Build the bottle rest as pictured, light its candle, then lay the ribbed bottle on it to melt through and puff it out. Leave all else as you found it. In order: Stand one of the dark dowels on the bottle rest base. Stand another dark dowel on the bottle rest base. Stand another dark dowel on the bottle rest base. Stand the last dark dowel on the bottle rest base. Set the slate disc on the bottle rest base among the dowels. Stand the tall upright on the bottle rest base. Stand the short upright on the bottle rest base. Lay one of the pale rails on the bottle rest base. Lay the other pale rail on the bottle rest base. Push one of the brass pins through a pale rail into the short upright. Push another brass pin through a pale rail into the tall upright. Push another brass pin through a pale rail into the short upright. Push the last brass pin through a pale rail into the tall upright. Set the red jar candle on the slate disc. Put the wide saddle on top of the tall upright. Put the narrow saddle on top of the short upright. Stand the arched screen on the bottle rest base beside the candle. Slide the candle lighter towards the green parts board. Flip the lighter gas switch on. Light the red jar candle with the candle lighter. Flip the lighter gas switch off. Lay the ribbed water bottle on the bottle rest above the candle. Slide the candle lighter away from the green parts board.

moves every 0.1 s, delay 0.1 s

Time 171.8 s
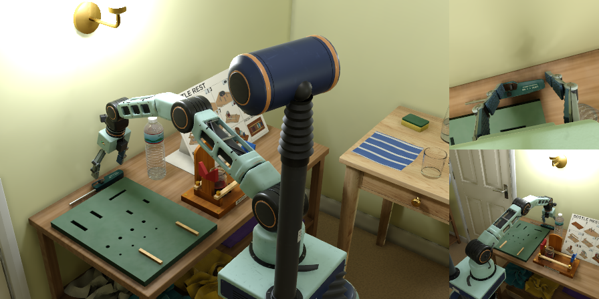C532 R397783670472594522562501578104e478691597

R500500500
hold
hold
hold
R500507500500501500500
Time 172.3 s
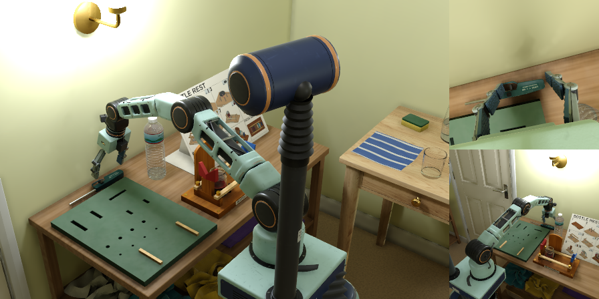C532 R397783670472593522562500578104e478691597

R500514500500501499500
R500516500500501499500
R500513501
R501507501500501500500
hold
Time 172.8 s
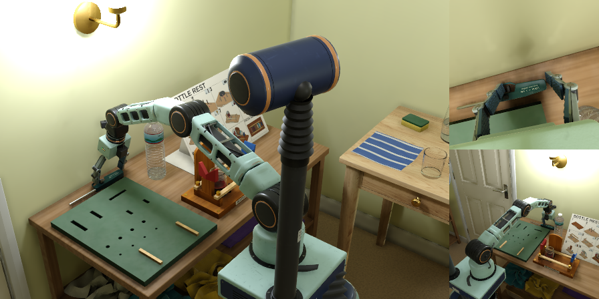C532 R397790670473594522564500577104e476695598

hold
R500499500500500500487
hold
hold
hold
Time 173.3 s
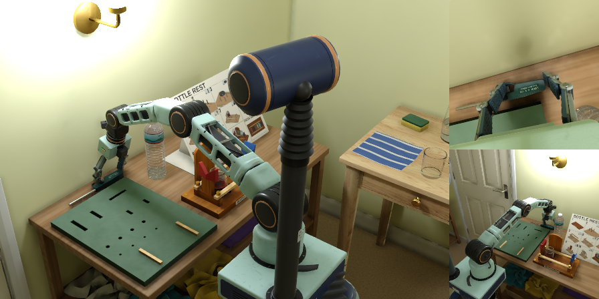C532 R397790670473594522564500577094e476695598

R500499500
R500493500
R500487500501500499500
R501483500502500498500
R501481500503500497500
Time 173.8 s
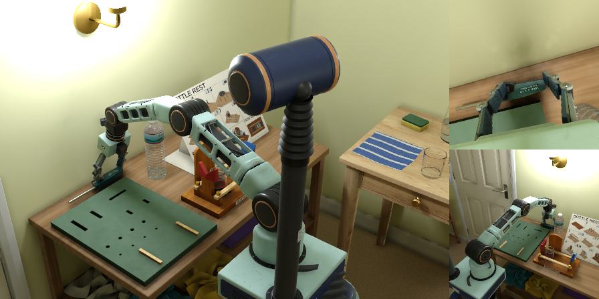C532 R398785670475594524564498577094e476692596

R503470499505501494500
R506459499508501491500
R510450499510501489500
R514448498511501489500
R517448497511501488500
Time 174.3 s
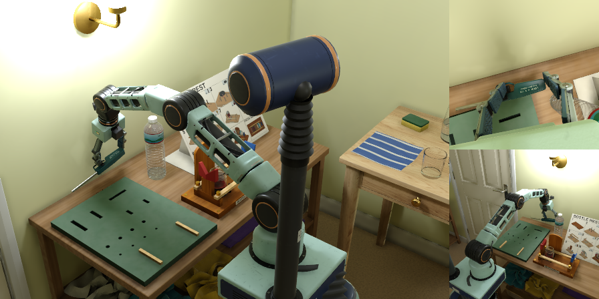C532 R402763669490592538563476574094e473680585

R520449497510501488500
R523451497510502488500
R527451496511502488500
R529454495511501489500
R532455494511501489500
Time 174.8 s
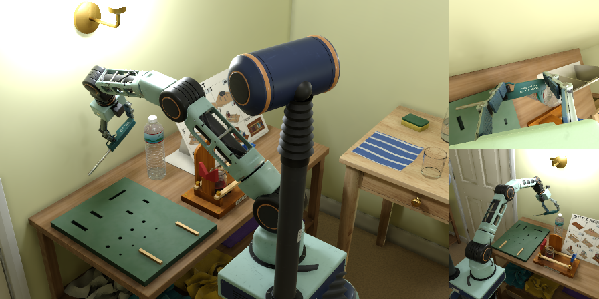C532 R415736667509582556556449565094e475665571

R535457494510501488500
R535460494510502488500
R537462494511502488500
R540464492511501488500
R542466492510501488500
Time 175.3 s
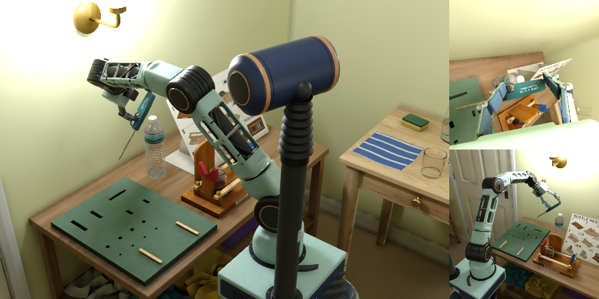C532 R435714663526565571544426551094e482651557

R544468492510502488500
R545472492510502489500
R546474491511501489500
R549478490511501488500
R550484490510502488500
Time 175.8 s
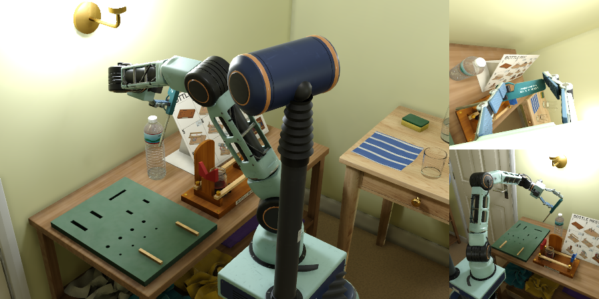C532 R461698658539542582527410534094e495641545

R551492491510502489500
R551501491510502489500
R547514491508502491500
R539527492505501494500
R528535494503501497500
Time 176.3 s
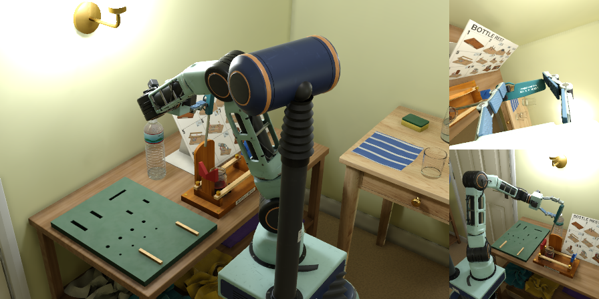C532 R487702654546520586510402518094e504637541

R517536496501501499500
R509527498
R505517499
R502508500
hold
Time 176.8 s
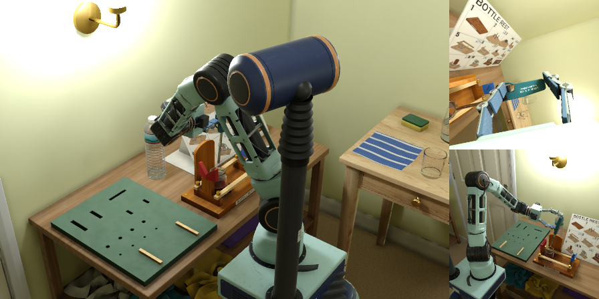C532 R493715653547519586510402516094e497639543

hold
hold
R500505498
R500511497499500500500
R499517498
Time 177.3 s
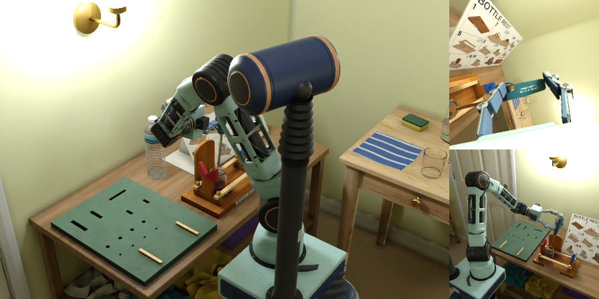C532 R492717652547520586510402517094e496640543

R500520499499500500500
R500521500
R500520500
R500515500
R500511500
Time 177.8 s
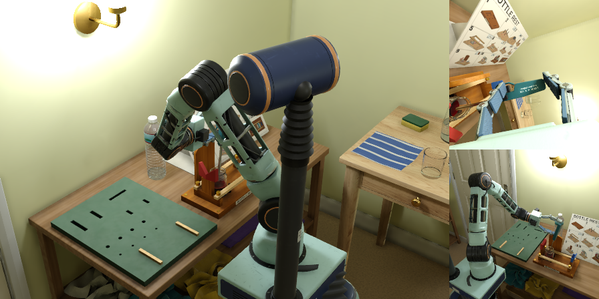C532 R492728652547520586510402518094e487645545

hold
hold
R500500499
R500500500500500500490
R500500500
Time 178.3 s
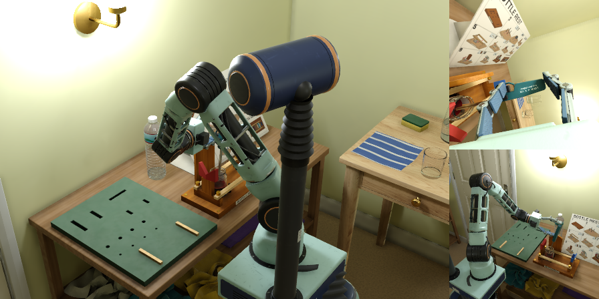C532 R492729652547521586510402518093e486645545

hold
R500500500500500500490
hold
hold
hold
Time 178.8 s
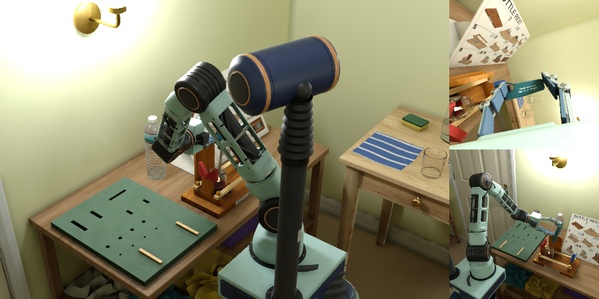C532 R492729652547521586510402518088e486646545

hold
hold
hold
hold
hold
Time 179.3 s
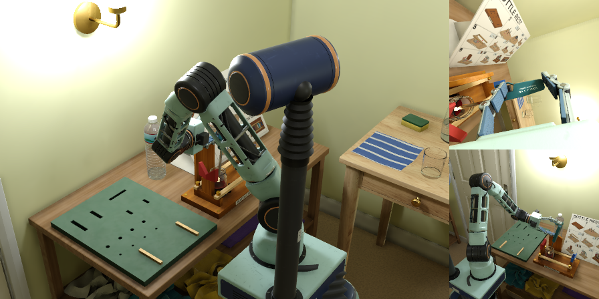C532 R492729652547521586510402518088e486646545

hold
hold
hold
hold
hold
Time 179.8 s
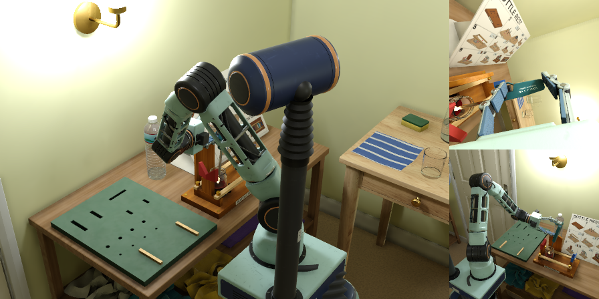C532 R492729652547521586510402518088e486646545

hold
hold
hold
R500498500
R500492500
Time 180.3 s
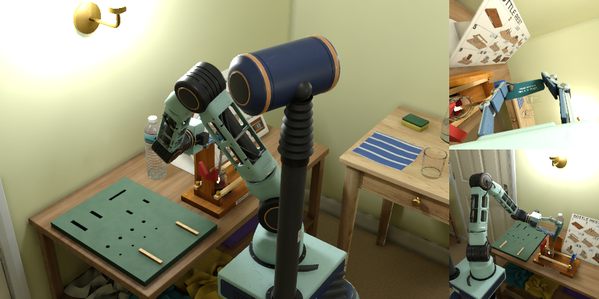C532 R492729652547521586510402518088e487645545

R500485500
R500476500
R500470499
R499468498499500500500
R495471495498500501500
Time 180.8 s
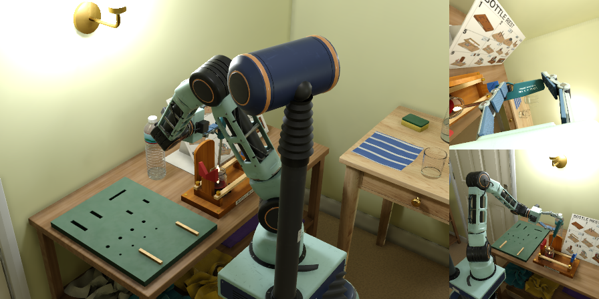C532 R492716651547522586510402519088e499639543

R488477489494500503500
R483483483490500505500
R486489485491500505500
R491494491494500503500
R496498496
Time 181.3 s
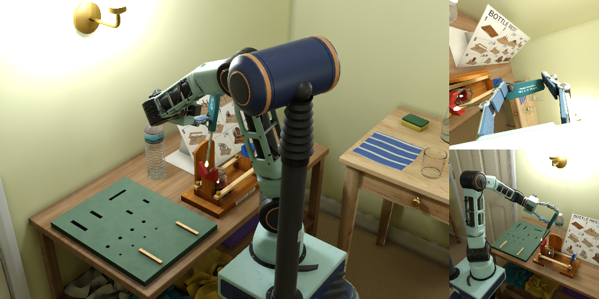C532 R486707645544537582517407532088e511634540

hold
R500500500
hold
R500500501500500501500
hold
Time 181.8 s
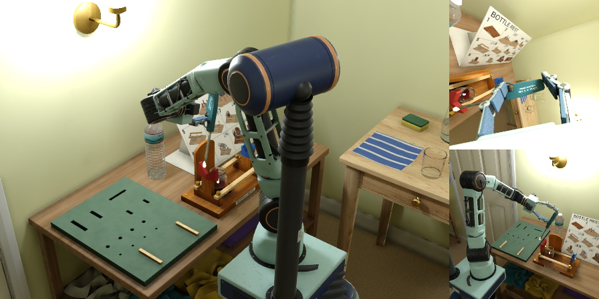C532 R485707644544537582517407533088e511634540

R499497500
R497492501499500500500
R492489502498500502500
R486491505497500504500
R474495508495500505500
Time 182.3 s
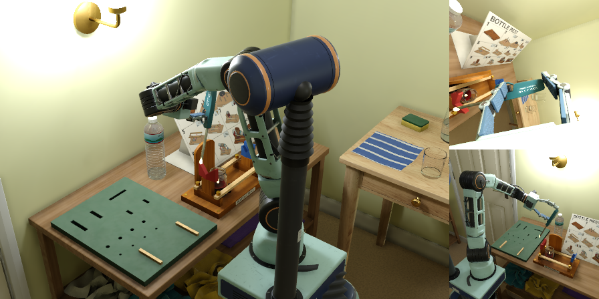C532 R482703646543541581521409535088e512634540

R460499512493500508500
R452505515492499510500
R450511516492499510500
R449517516491499511500
R450521515491499511500
